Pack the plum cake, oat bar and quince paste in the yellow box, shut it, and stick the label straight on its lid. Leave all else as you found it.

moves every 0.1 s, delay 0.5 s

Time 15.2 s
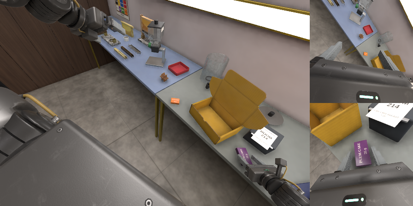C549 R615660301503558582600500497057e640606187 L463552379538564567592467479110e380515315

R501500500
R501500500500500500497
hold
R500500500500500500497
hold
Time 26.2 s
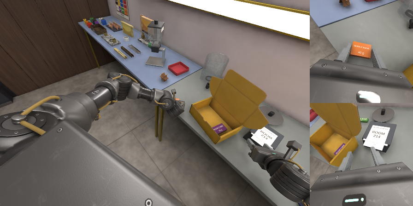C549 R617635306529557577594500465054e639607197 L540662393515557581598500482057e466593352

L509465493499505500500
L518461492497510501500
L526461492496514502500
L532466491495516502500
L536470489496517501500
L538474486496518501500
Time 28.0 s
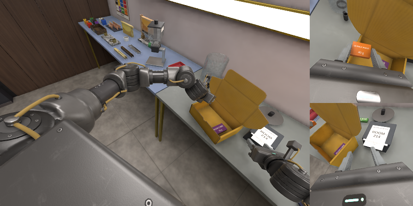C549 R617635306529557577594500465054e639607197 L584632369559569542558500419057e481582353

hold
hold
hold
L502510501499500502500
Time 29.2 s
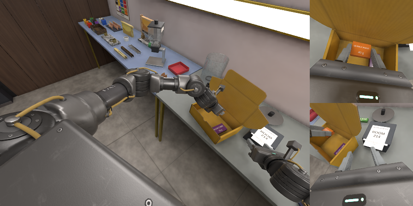C549 R617635306529557577594500465054e640607197 L596645359560575527541500409057e492586347

L497508498497500507500
L497507498496500509496
L497506499496500508510
L498504500498500505509
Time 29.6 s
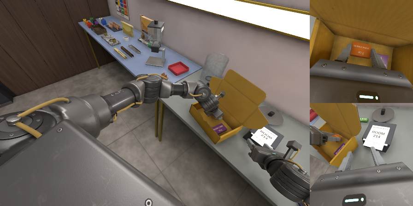C549 R617635306529557577594500465054e639607197 L598659360553581524541500409057e499588342

hold
hold
hold
hold
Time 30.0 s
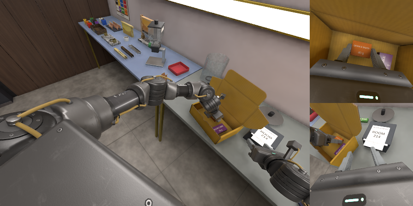C549 R617635307529557577594500465054e640607197 L597662359545587520541500409057e506586338

hold
hold
hold
hold
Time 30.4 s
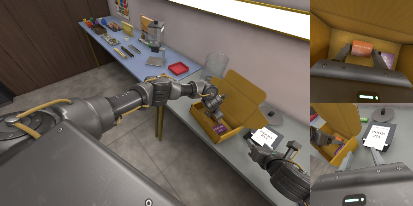C549 R617635306529557577594500465054e639607197 L597663359543588520541500409066e507585337

hold
R508492495 L500487499501500498500
R518483490 L500474499502500495500
R528474485 L497461500504500490500
R534470481 L494456498506500487475
R537466479 L489453500507499485500
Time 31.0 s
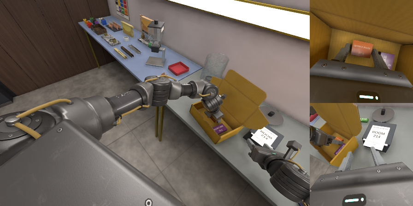C549 R617635306529557577594500465054e639607197 L597662359543588520541500409066e507585338

R539465478 L485452502508498484500
R537466478 L477455510506495487500
R537466479 L470457518505492491500
R530472483 L467458523503490494500
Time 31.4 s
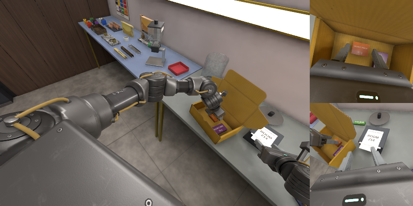C549 R627625301529557577594500465054e647594193 L595648359553581524541500409062e496583345

R522480488 L466460524503489496500
R511489494 L466462525503489497500
L465461525503489496500
L464461526502489496500
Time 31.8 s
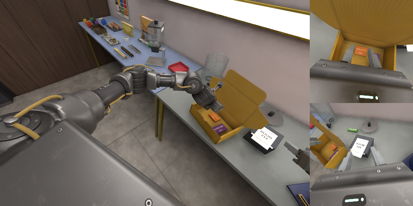C549 R643611292529557577594500465054e653577181 L586629363565568536548501412041e479581354

L465462525502489497500
L471468520502491497500
L479477515502493498500
L489489508
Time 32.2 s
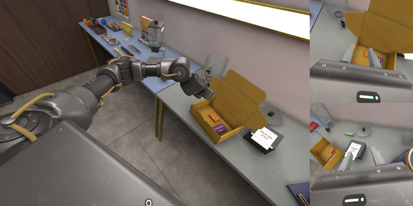C549 R649605288529557577594500465054e653571176 L572613372562562548561501420041e468574358

L497496503
hold
hold
R500500500 L500500500
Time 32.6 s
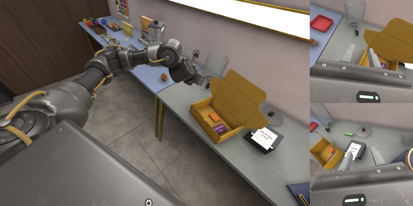C549 R649605288529557577594500465054e653571176 L561600380559558557569500428041e460567361

B503500501
B511500504
B523500509
B535500513
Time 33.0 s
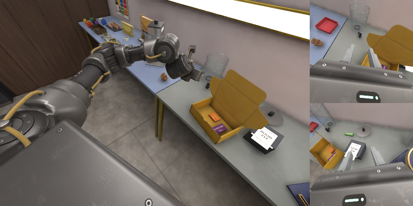C549 R649605288529557577594500465054e653571176 L559598381558557558571500429041e460566361

B546501517
B554501520
R501501503 L500502503 B559501521
B563501522
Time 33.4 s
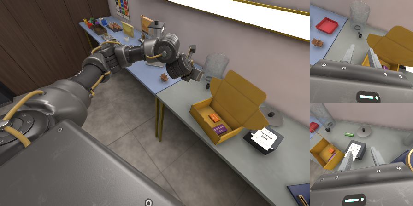C549 R650605289529557577594500465054e655572180 L559598382558557559571501430041e461566363

B565501524
B564501524
B559501522
B552501520
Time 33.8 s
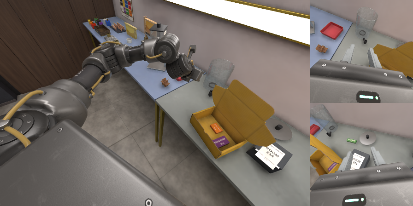C549 R649606289529557577594500465054e653571176 L559598381558557558571500429041e460566361

R497497497500500500500 B544501517
R498498496 L499497497 B534501513
B523501507
B511500502
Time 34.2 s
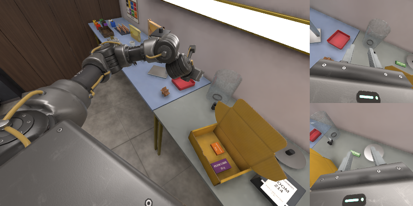C549 R649606288529557577594500465054e655571180 L559599381557558558571500430041e460566362

R499498497 B502500497
L498497496 B498500490
B498500481
B498500473
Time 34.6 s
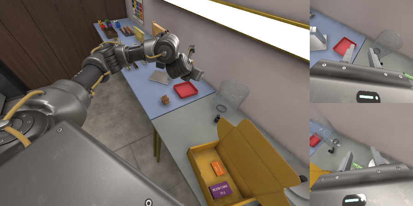C549 R649606288529558577594500465054e654571177 L559599381558558558571500430041e460566361

L503502501 B497500465
B496500457
R500499497 B496501451
B495501443
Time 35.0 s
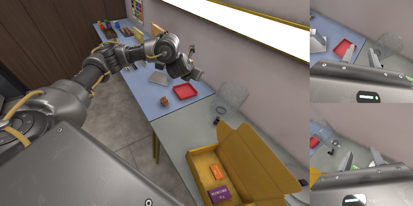C549 R650605289529557577594500465054e654571177 L559598382558557558571500429041e461566361

L500499499 B495501438
B494501434
R501500500 L501500500 B494501428
R500500499500501500500 B494501424
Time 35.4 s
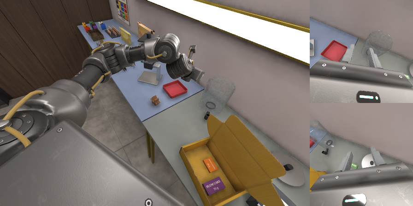C549 R649606288529558577594500465054e652571172 L559599381558557558571500429041e463566361

B493501421
B493501419
R500499499 B493501417
B493501419
